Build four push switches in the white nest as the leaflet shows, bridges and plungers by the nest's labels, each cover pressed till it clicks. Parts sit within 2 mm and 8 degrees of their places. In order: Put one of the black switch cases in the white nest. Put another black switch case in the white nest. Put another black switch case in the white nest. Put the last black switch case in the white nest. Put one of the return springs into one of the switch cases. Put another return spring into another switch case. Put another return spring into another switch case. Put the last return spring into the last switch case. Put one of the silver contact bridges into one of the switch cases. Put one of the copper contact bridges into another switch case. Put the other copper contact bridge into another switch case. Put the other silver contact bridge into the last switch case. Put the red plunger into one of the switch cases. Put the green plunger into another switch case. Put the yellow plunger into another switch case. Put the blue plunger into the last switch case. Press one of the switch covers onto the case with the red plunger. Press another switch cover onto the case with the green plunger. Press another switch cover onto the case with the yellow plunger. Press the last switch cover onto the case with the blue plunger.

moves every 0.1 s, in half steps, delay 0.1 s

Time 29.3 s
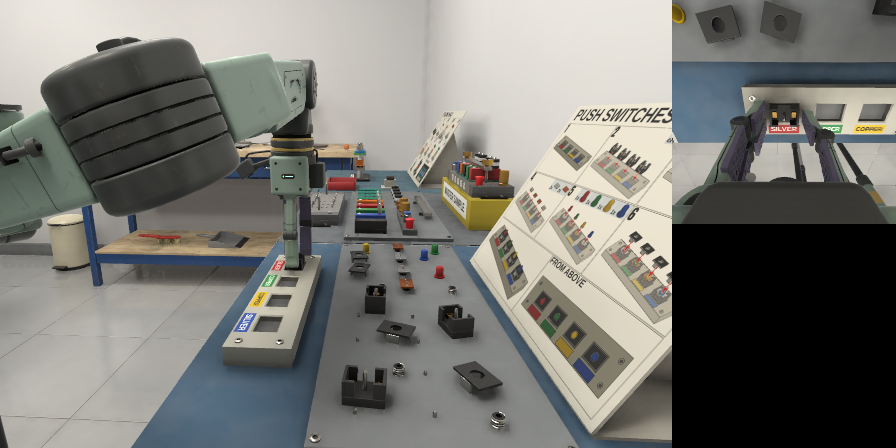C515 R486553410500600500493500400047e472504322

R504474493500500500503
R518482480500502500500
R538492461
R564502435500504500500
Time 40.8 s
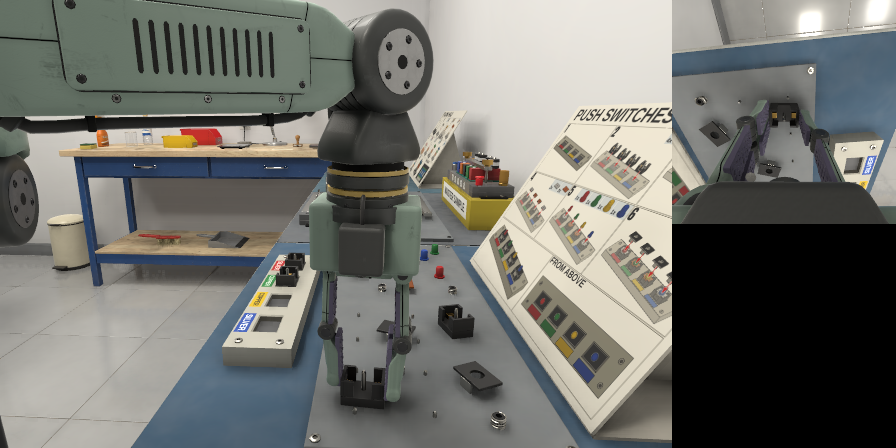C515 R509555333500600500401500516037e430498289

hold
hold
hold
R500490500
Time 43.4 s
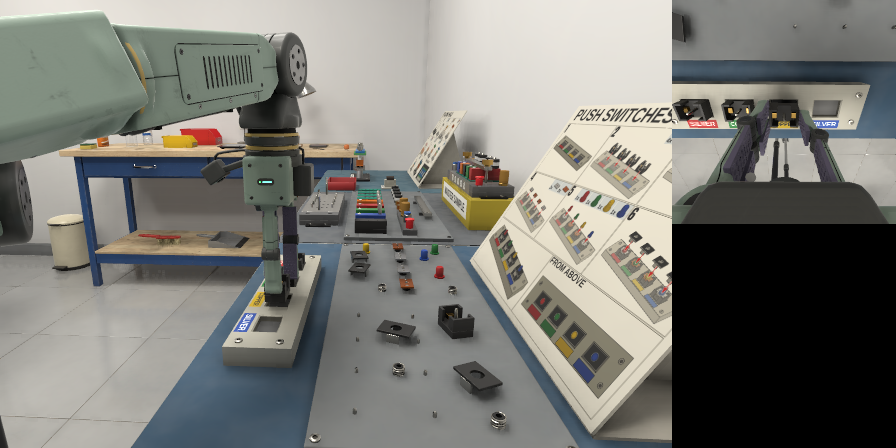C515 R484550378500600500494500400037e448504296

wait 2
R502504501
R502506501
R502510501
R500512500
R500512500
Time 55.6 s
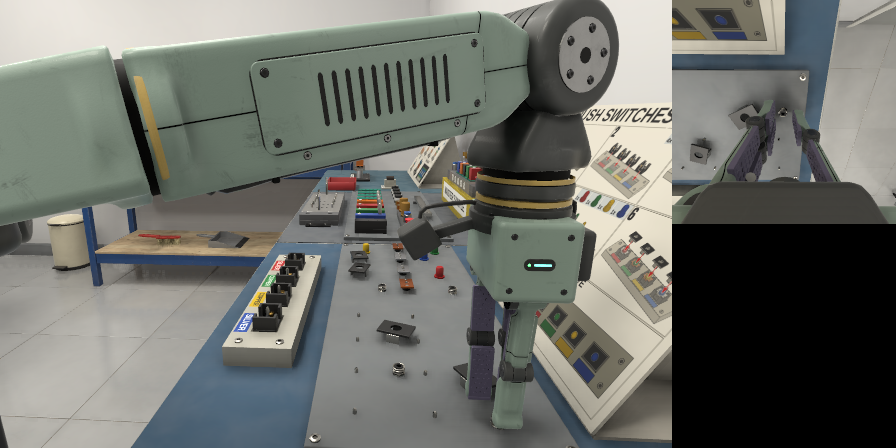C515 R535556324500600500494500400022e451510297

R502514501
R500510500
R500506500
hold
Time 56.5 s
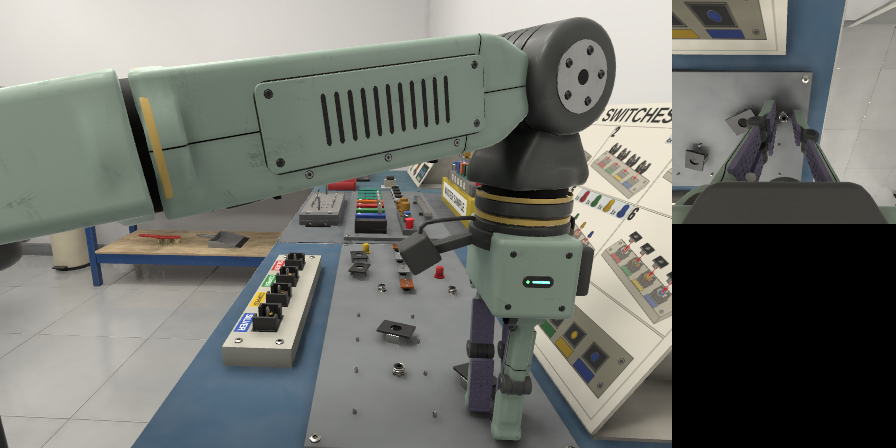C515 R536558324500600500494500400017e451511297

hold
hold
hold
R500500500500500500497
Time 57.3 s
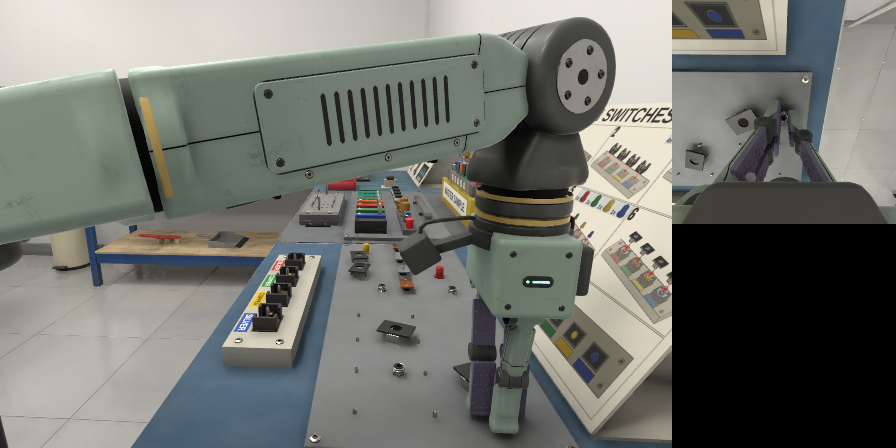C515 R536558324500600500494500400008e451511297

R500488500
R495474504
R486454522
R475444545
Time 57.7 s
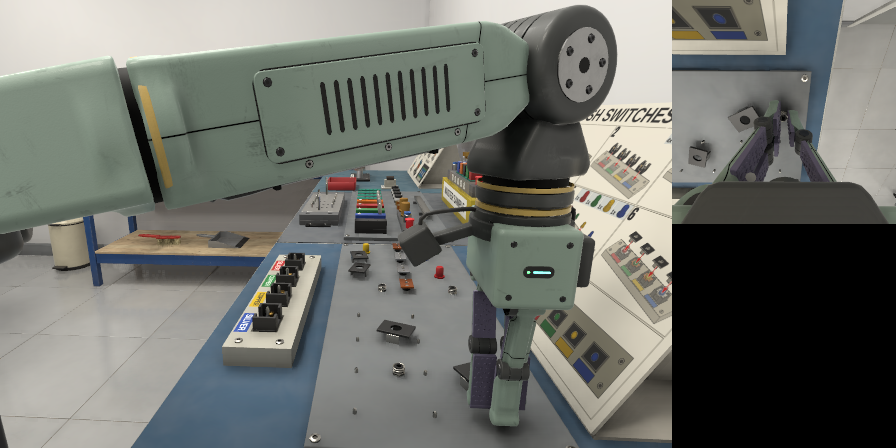C515 R535556325500600500494500400008e451510297

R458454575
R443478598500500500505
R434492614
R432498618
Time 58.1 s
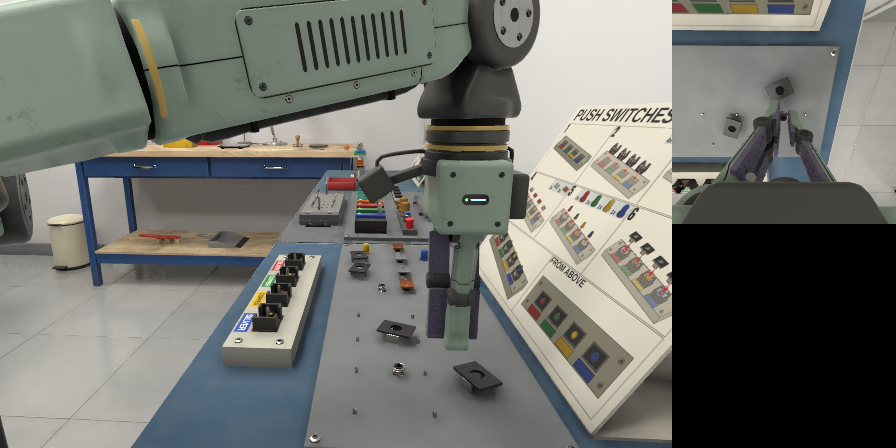C515 R527547339501600499494499400010e449505297

R431502619e513484514
R429502623e520478522
R430500621
R429502623
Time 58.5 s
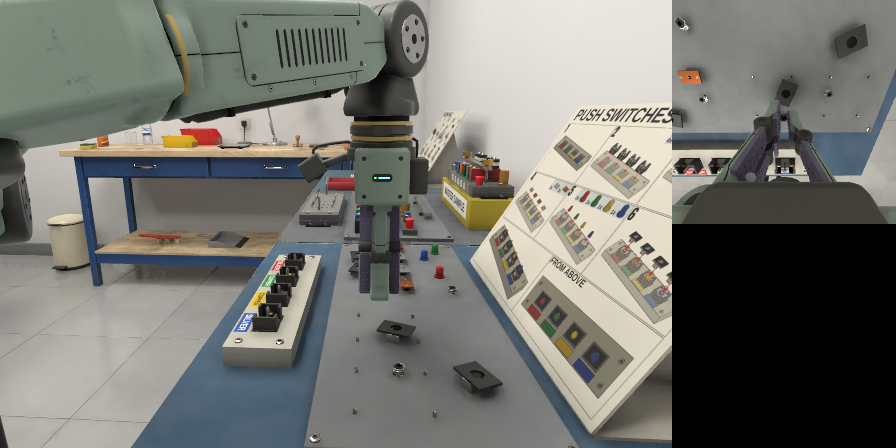C515 R513547364501600499494499400009e451501300

R429504623
R429506623
R431506619
R436506611
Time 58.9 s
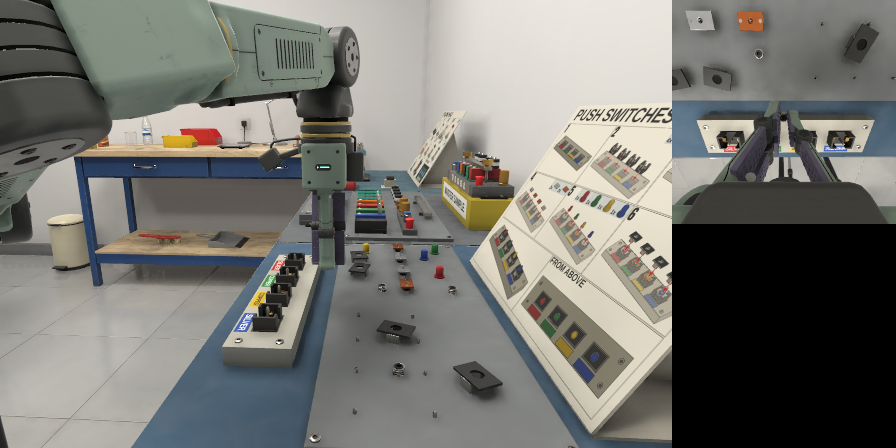C515 R498548389501600499494499400009e459497309

R449506591
R466504561
R480502535
R492502514
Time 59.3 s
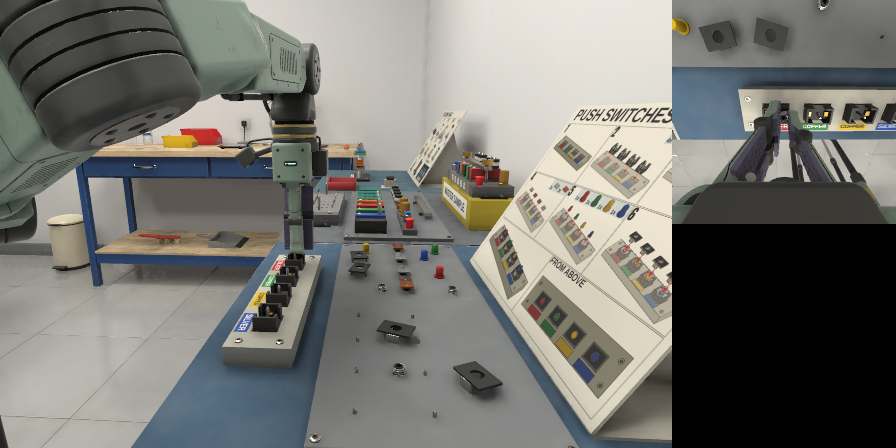C515 R488549407500600499494499400008e467494320

hold
hold
hold
hold
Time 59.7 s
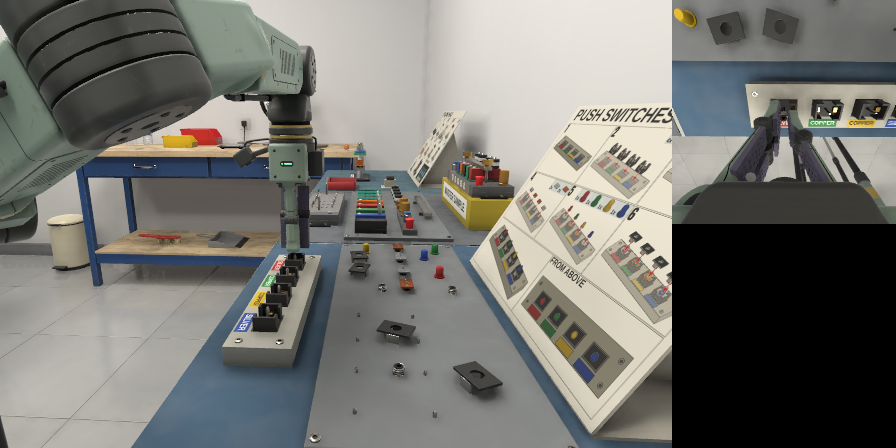C515 R486549410500600500494500400008e468494321

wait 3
R500502500
R501504498
R501508498
R500510500
R500508500
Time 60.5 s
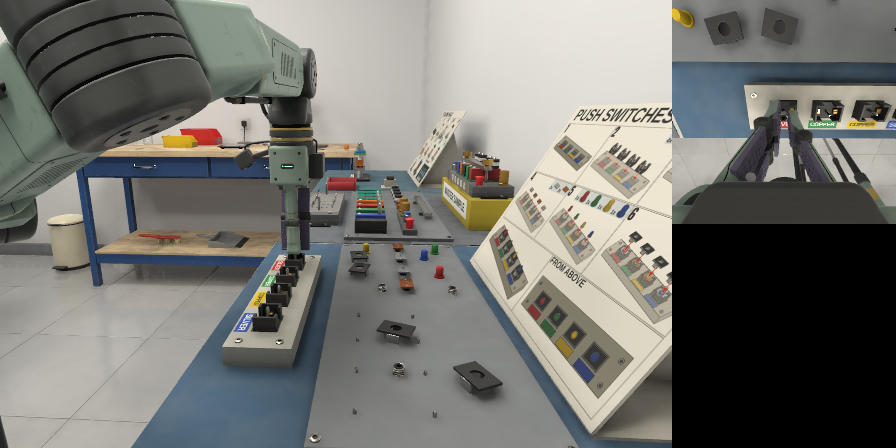C515 R486550409500600500494500400008e468494321

R500506500
R500504500
hold
hold
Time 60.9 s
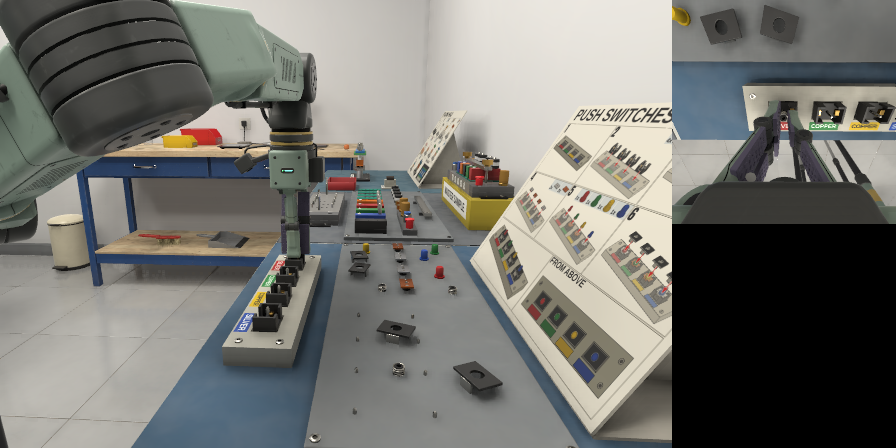C515 R486551409500600500494500400008e468495321

R500500500
hold
hold
R500500500500500500514
R500500500500500500508
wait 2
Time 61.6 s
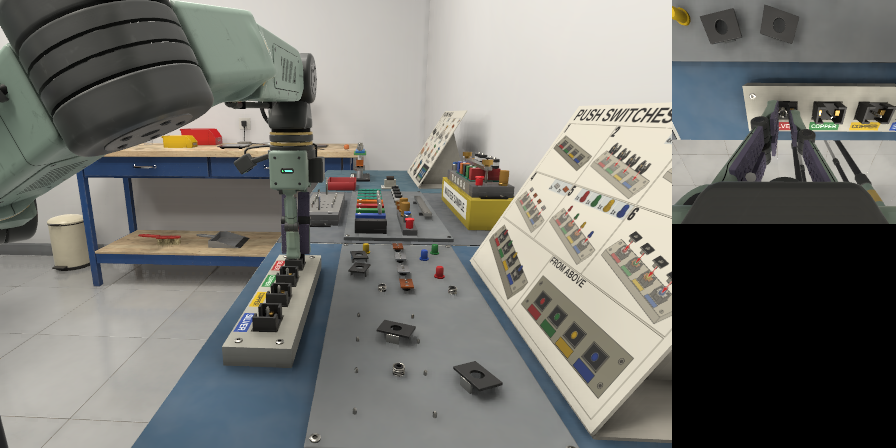C515 R486551409500600500494500400017e468495321

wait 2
R500496500
R500492500
R500488500
R504488497500500500505
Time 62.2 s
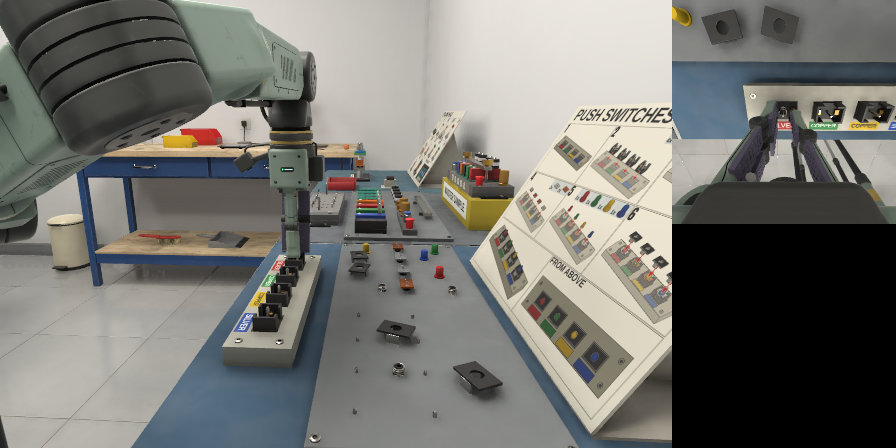C515 R486551409500600500494500400017e468494321

R520494488500498500500
R542500478500496500500e496506491
R571506464500492500500e496514486
R594510454500488500500e501524487
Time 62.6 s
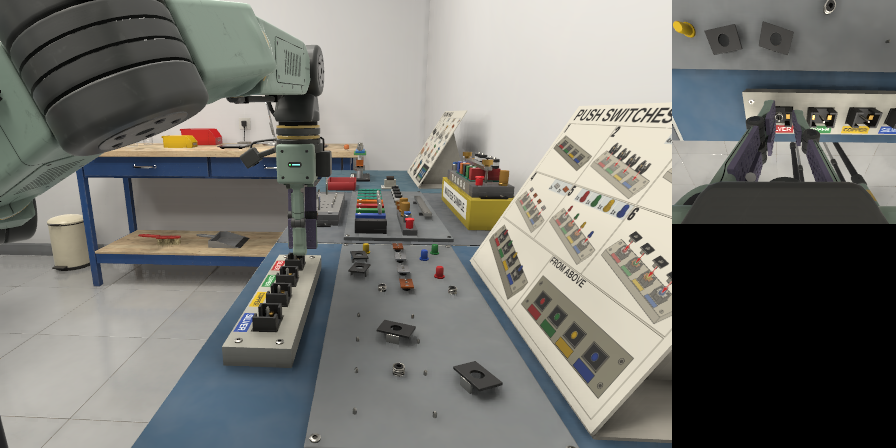C515 R491549407500600500495500400022e468495320

R604516449500488500500e504530489
R600522448500488500500e506526494
R582522456500490500500e506524497
R561520470499494497500
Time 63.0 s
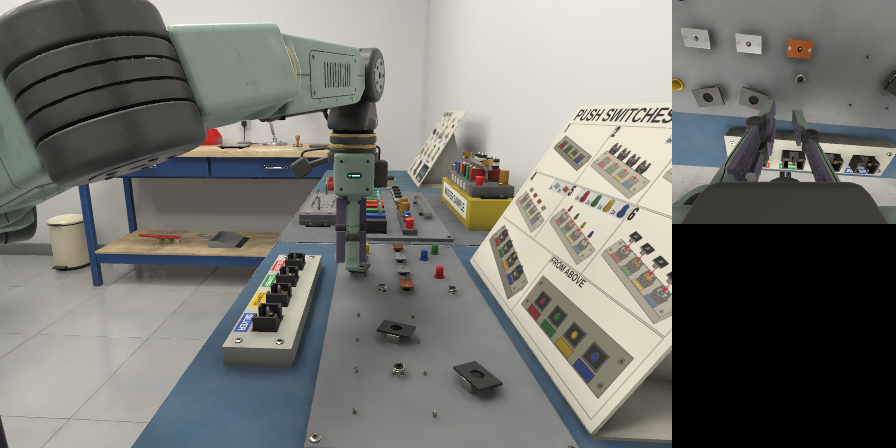C515 R511552397499600500503500400022e468500318

R533514486499496497500
R512508495
hold
hold
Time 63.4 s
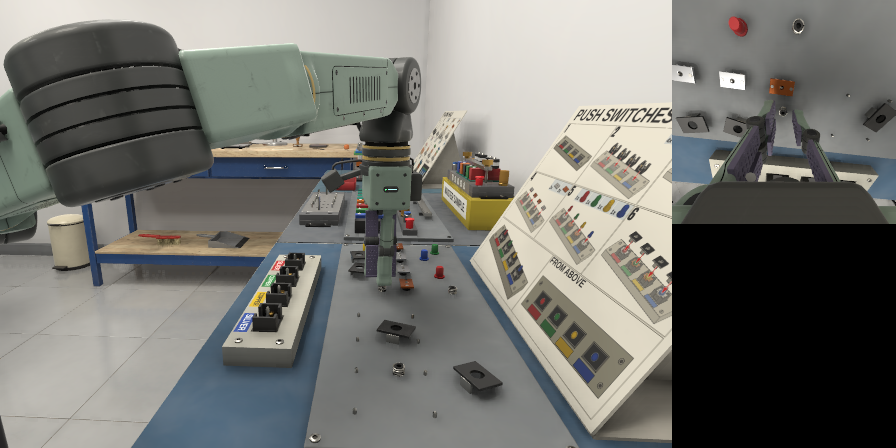C515 R519555393499600500507500400022e469503318

hold
hold
hold
R500504500
R499508502
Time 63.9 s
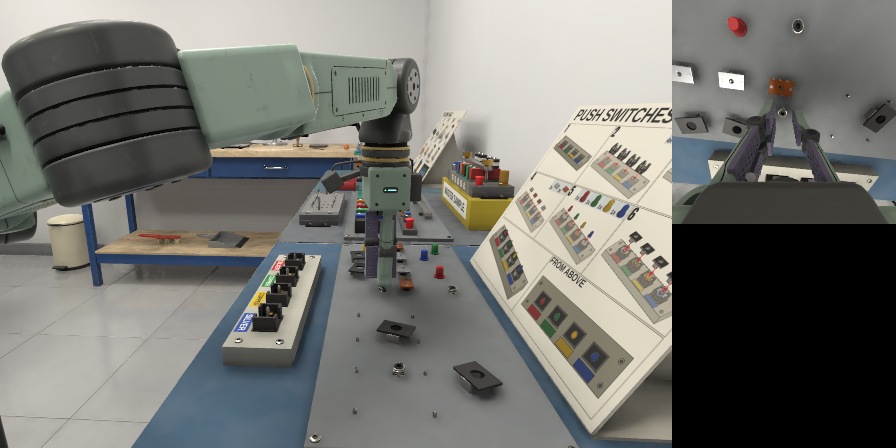C515 R519555393500600500507500400022e469503318

R499512502
R499514502
R500510500
R500506500
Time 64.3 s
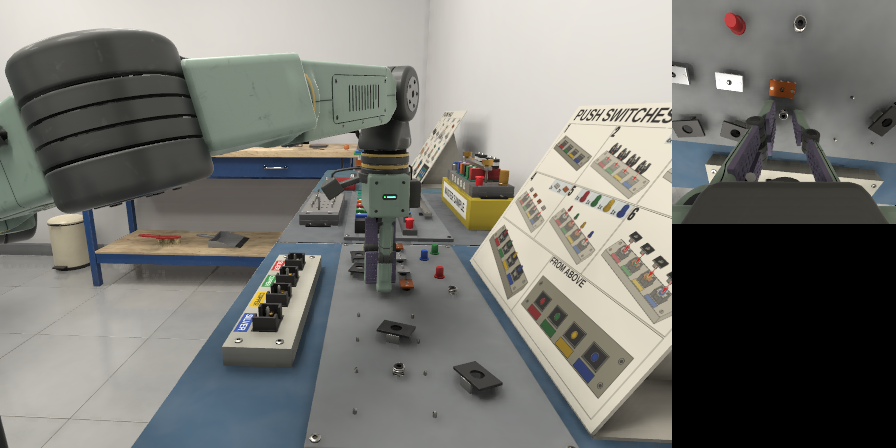C515 R519558393500600500507500400022e469504318

hold
R500500500500500500486
hold
hold
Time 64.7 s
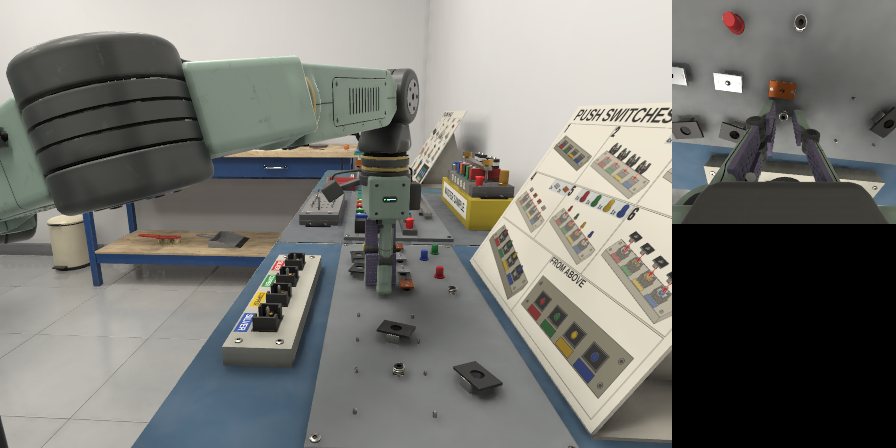C515 R519558393500600500507500400021e469504318

hold
hold
hold
hold
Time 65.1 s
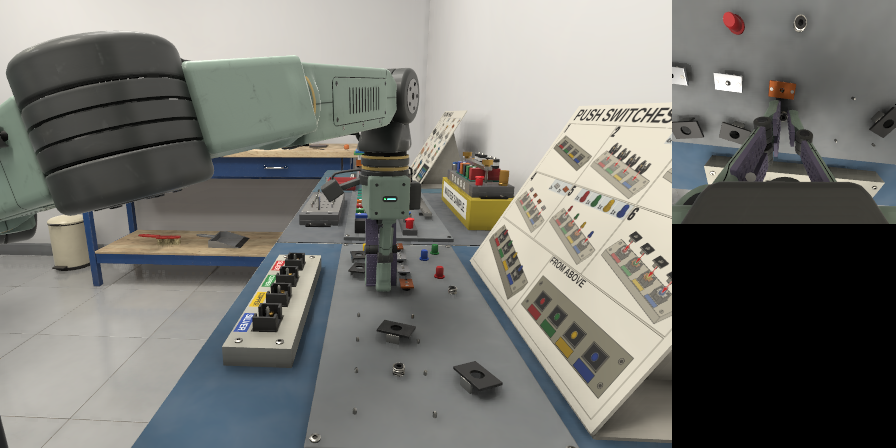C515 R519558393500600500507500400009e469504318

R500500500500500500497
hold
hold
hold
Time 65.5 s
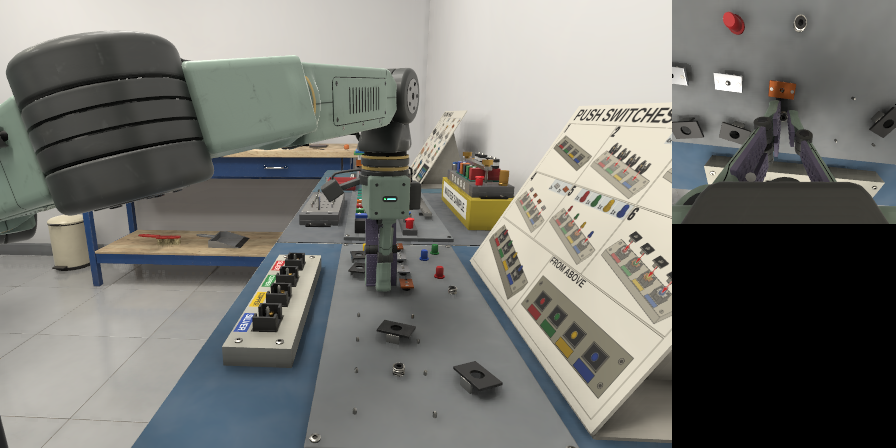C515 R519558393500600500507500400008e469504318

hold
R500490500
R496474500
R479452500500502500500
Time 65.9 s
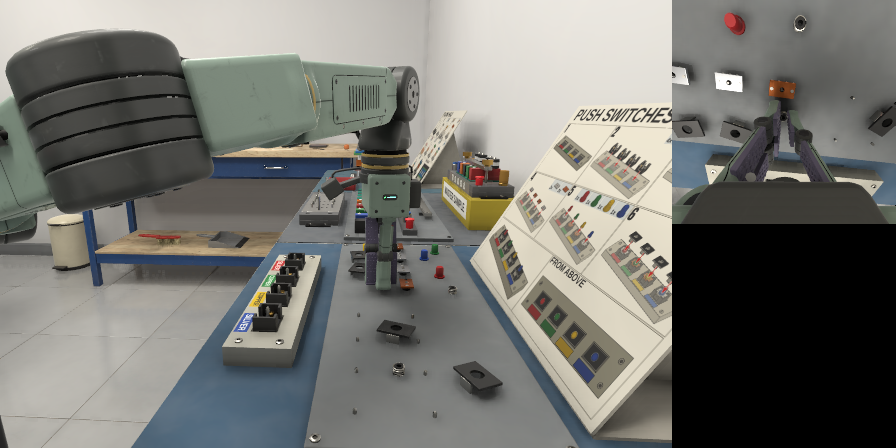C515 R519557393500600500507500400008e469504318

R456442501500506500500
R426454502500510500500
R405478502500510500500
R394496500499512502500
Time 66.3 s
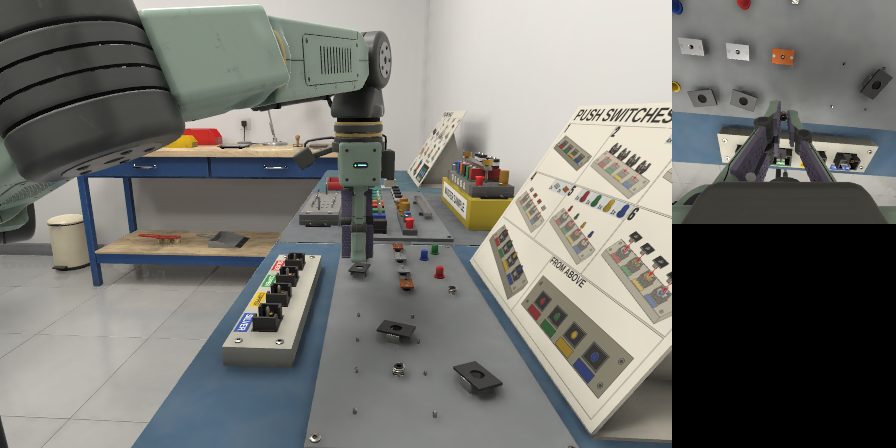C515 R507547393501600500502500400008e466498315

R394504500499512502500
R412508501501510503500
R440508501501506503500
R468508500501504503500
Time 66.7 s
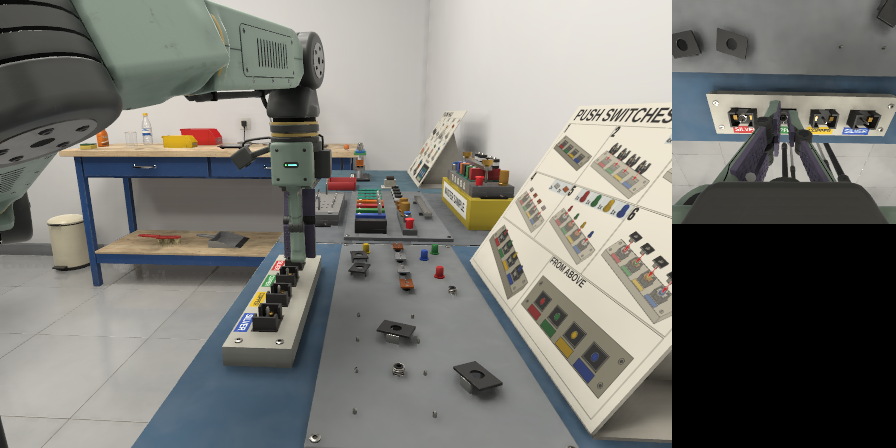C515 R488548394501600500495500400008e459496309

R488506500
hold
hold
hold
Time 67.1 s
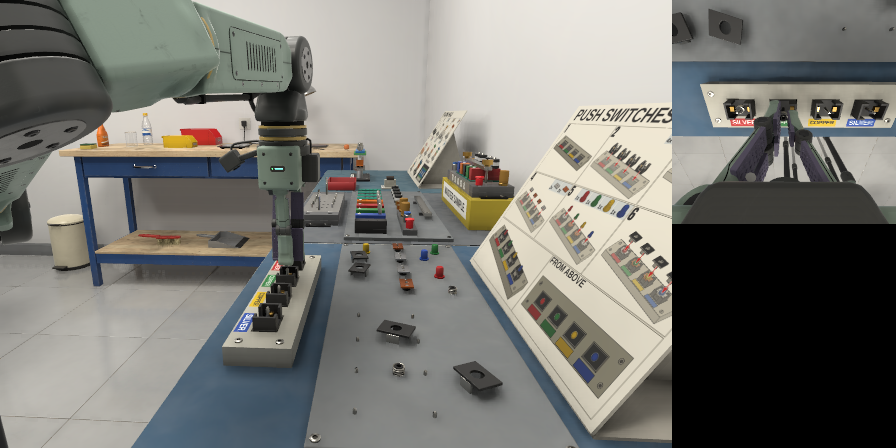C515 R485549394500600500493500400008e458496308

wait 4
R500502500
R500506500
R500508500
R500510500
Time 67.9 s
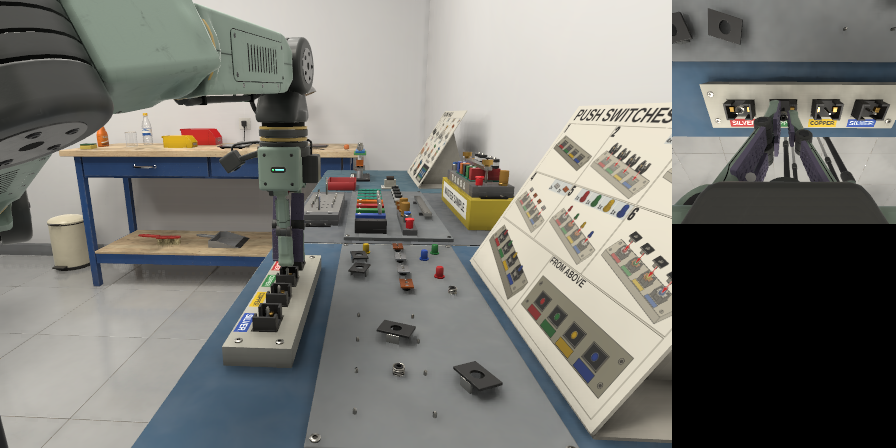C515 R485549394500600500493500400008e458496308

R500510500
R500508500
hold
R500502500
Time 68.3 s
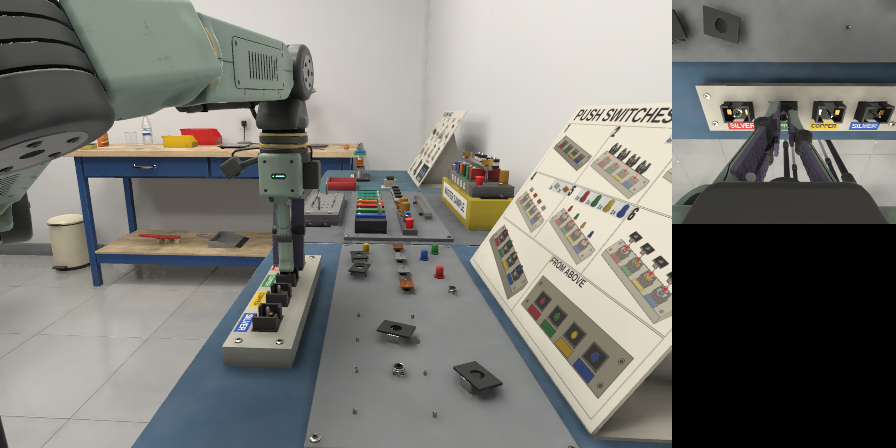C515 R485551394500600500493500400008e458497308

hold
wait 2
R498500499500500500509
hold
R500500500
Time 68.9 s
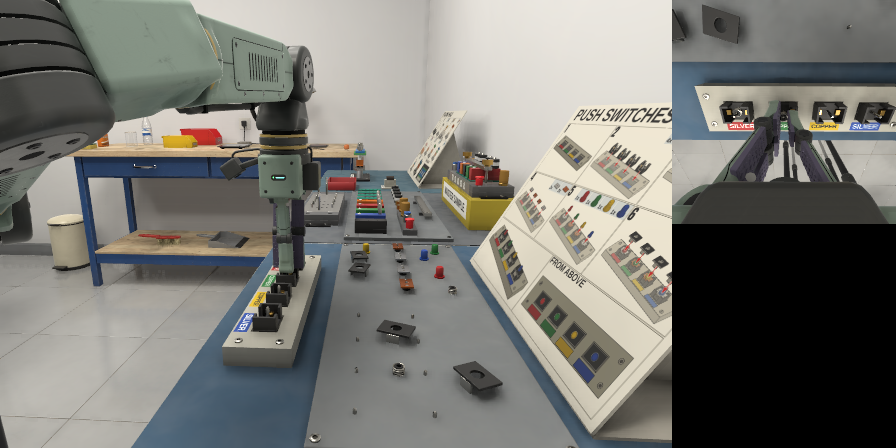C515 R485551393500600500493500400010e458497307

hold
hold
hold
R500496500
R500492500
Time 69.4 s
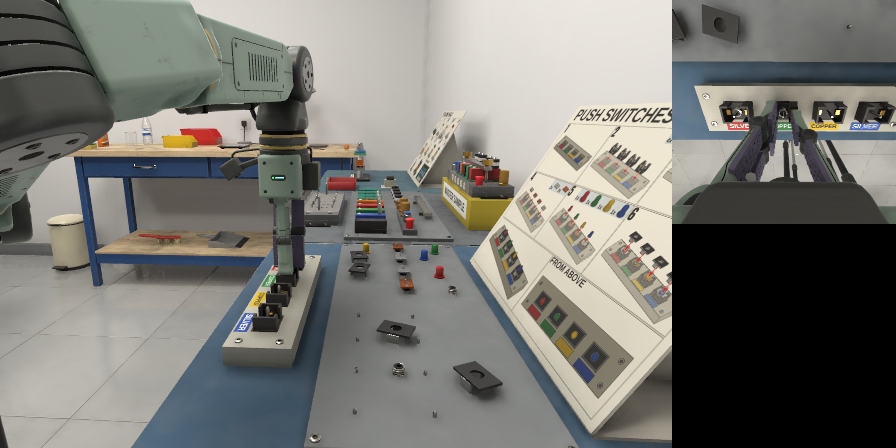C515 R485551393500600500493500400017e458497307

R500488500e496488503
R504488500500500500504
R523492499
R545498498
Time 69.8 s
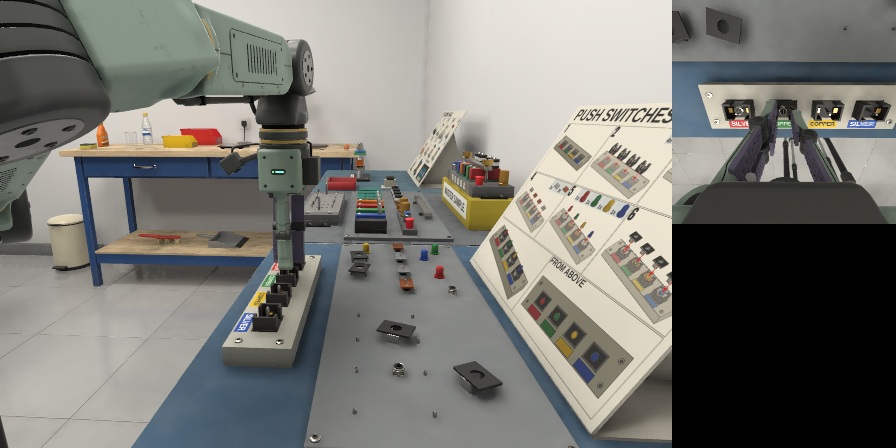C515 R485549393500600500493500400019e458495308

R573502497
R594502495
R610506495
R616510494
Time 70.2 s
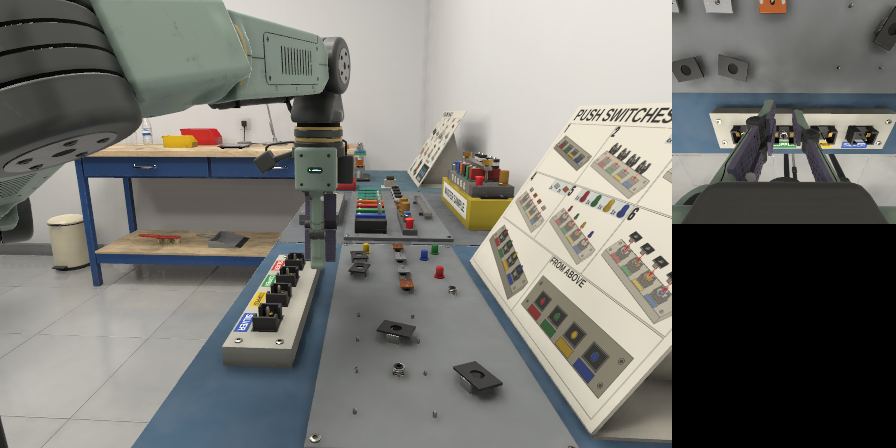C515 R500549393499600500493500400021e462497311

R616514494
R618516495
R616518494
R610518495
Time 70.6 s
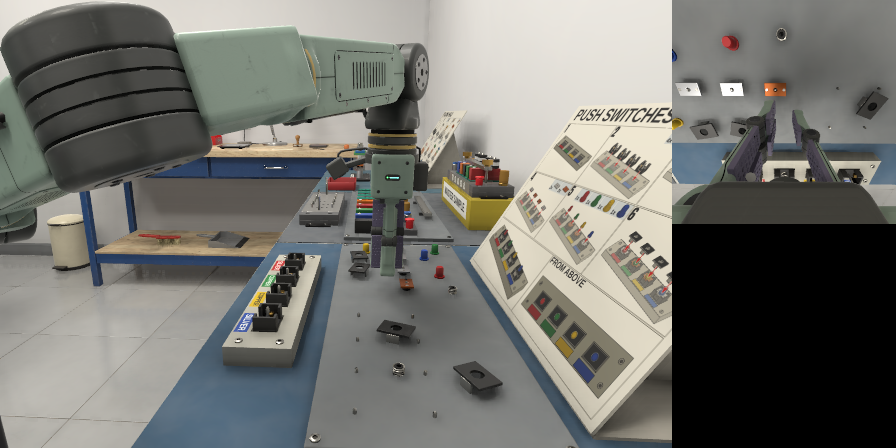C515 R523552392498600500493500400021e470501320

R587516496
R561512497
R531506499
R512502500
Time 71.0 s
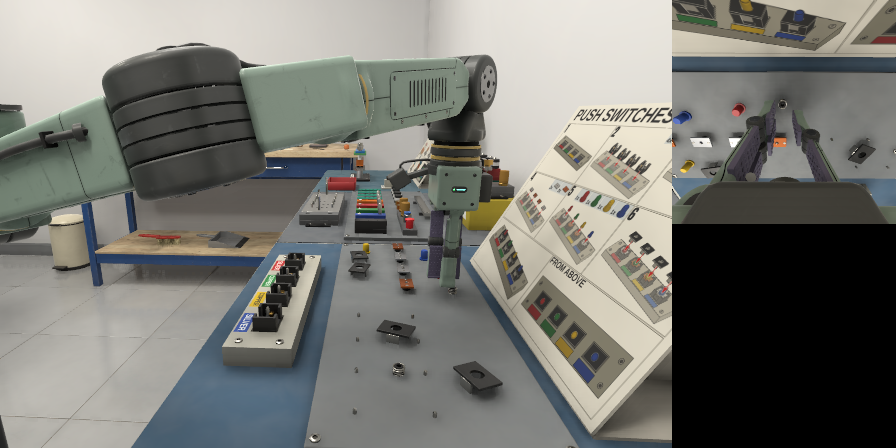C515 R542555391498600500493500400021e477505329

R504500500
hold
R500500500
hold
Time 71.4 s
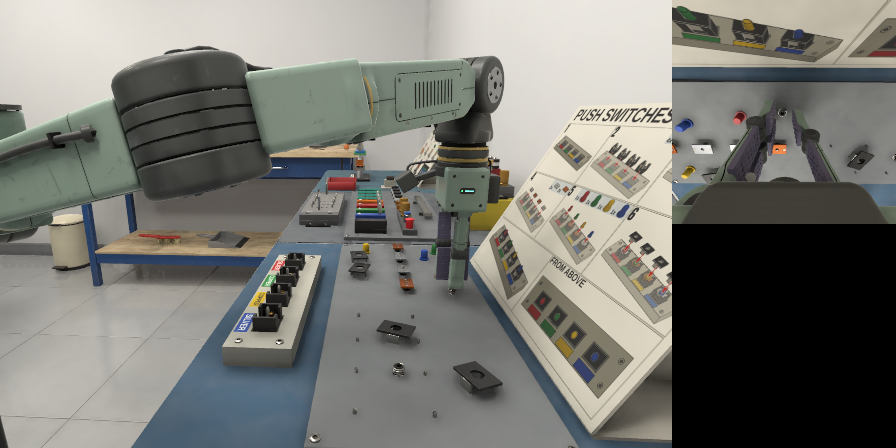C515 R543555391499600500493500400021e477505330

hold
hold
R499504502
R499510502
R500514500
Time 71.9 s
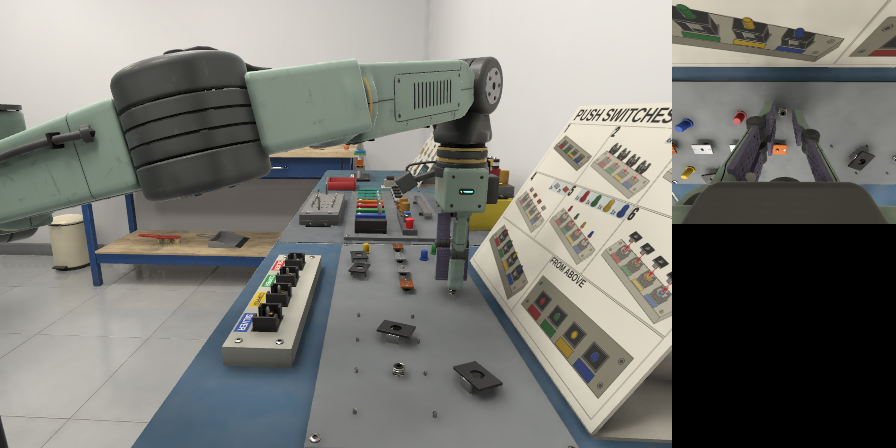C515 R543556391500600500493500400022e477505330

R500514500
R500510500
R500506500
hold
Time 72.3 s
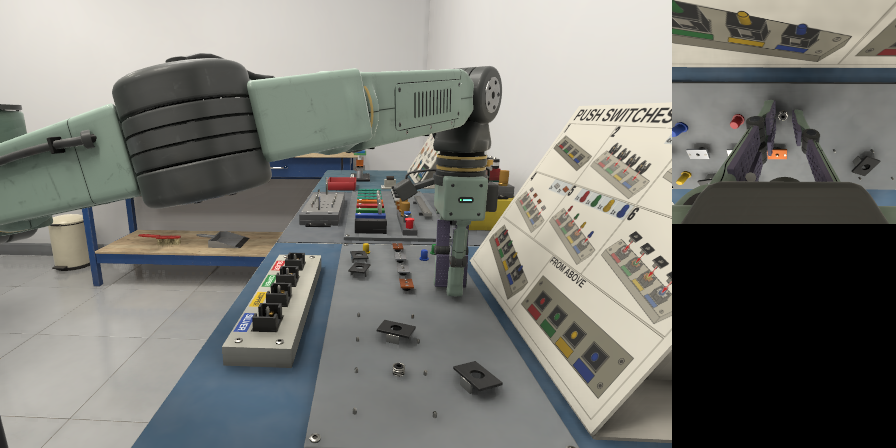C515 R543558391500600500493500400021e477506330

hold
R500500500500500500486
hold
hold
hold
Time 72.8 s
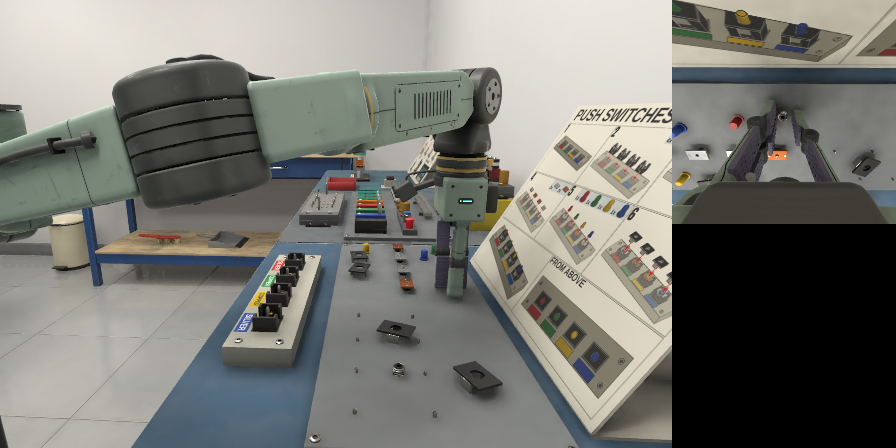C515 R543559391500600500493500400018e477506330

hold
hold
hold
hold
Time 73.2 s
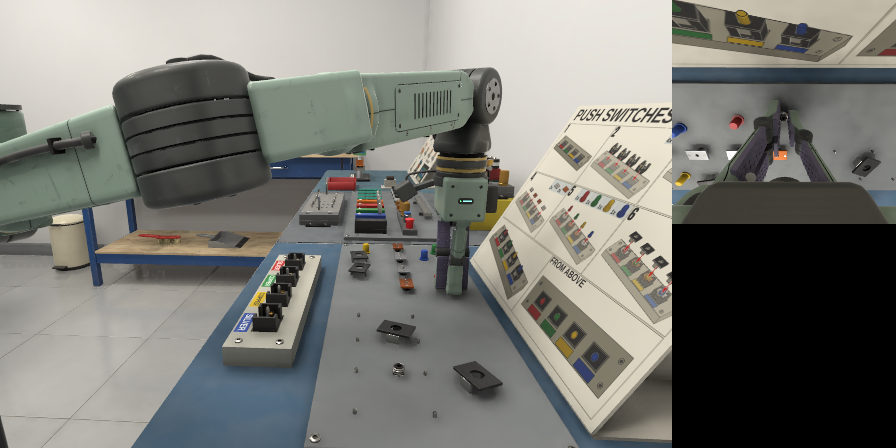C515 R543559391500600500493500400009e477506330

R500488500
R496474500
R477452496
R456444489
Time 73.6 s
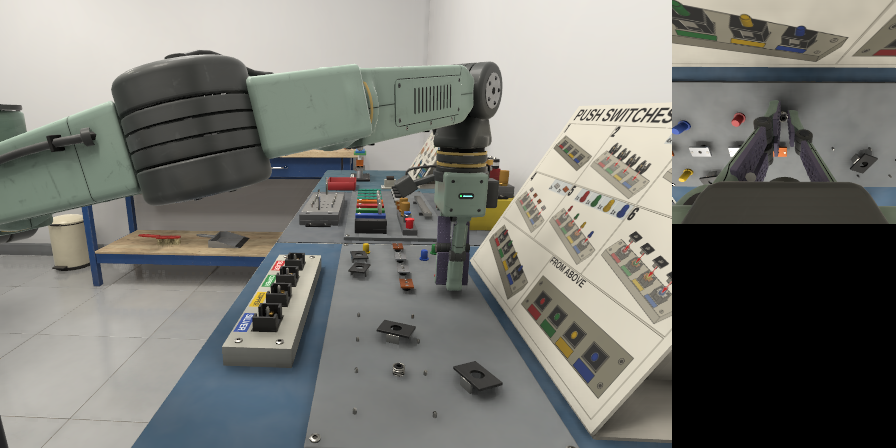C515 R543556391500600500493500400009e477505330

R426454481
R403478478
R388494474
R382500473e439486429
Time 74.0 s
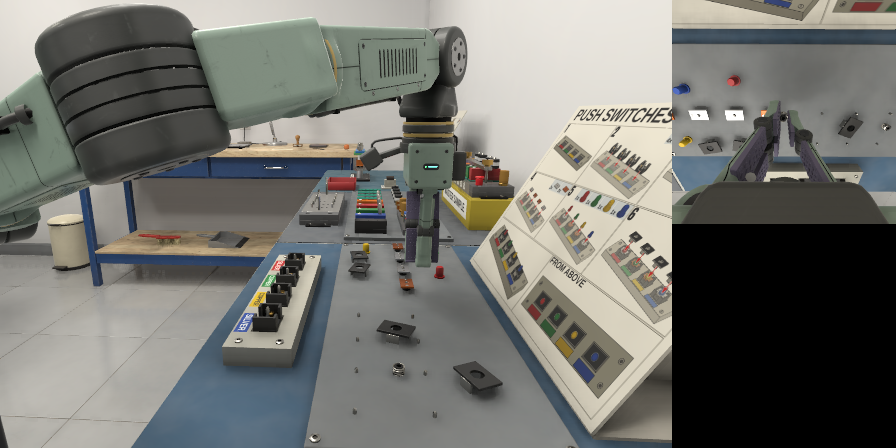C515 R532548388500600500493500400009e470500320

R379504471
R379506474
R384506474
R392506476
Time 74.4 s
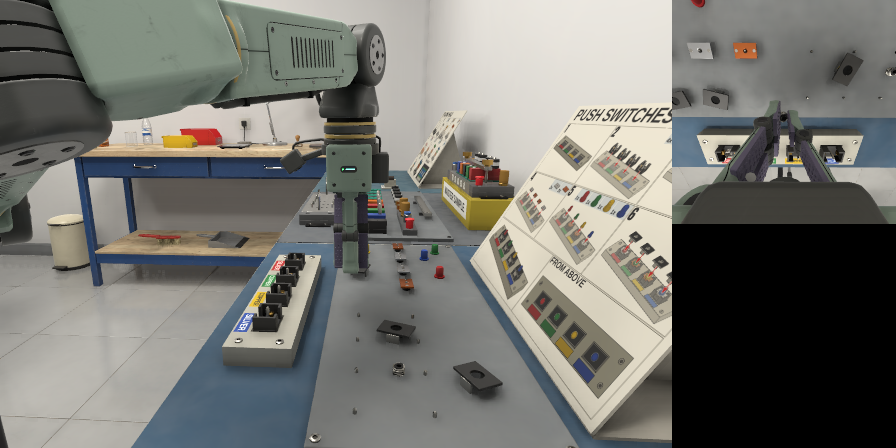C515 R504548382501600500493500400009e456498306

R415506480
R439504486
R467504493
R486502497
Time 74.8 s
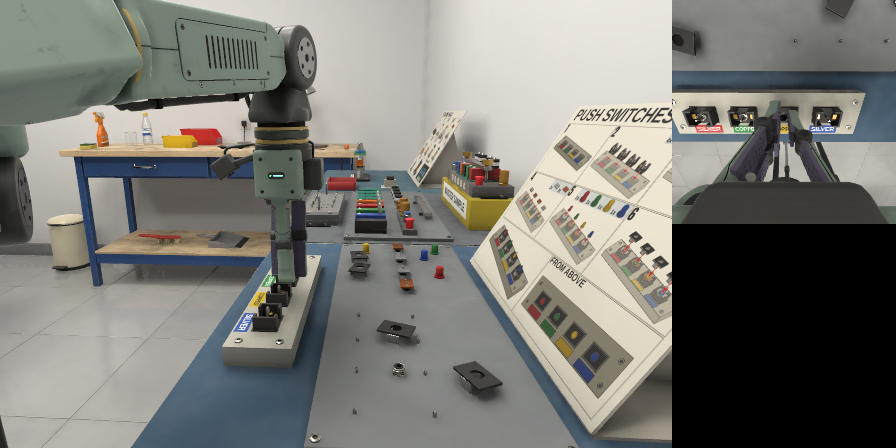C515 R486549378501600500493500400009e446498297

hold
hold
hold
hold
